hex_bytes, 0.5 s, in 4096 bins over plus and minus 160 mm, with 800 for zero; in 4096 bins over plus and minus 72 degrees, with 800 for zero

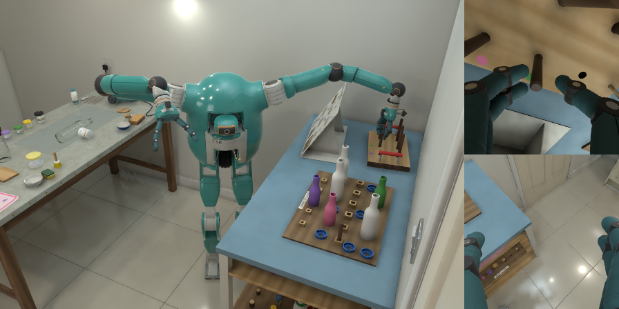R -210 688 1240, 32 65 -70, -91 0 -42, 126, tips 0 -75 146, 12 74 147, -12 74 147. L 738 933 1740, -10 99 0, 4 0 -100, 30, tips 0 24 146, 12 -22 147, -12 -23 147. Base. Camera 1037, -1 51 86, 100 1 0

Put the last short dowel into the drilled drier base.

8008008008008008000008008008008008008008008008007A28535D0800800800BA68008177FF8007DD8018007E1804800800800
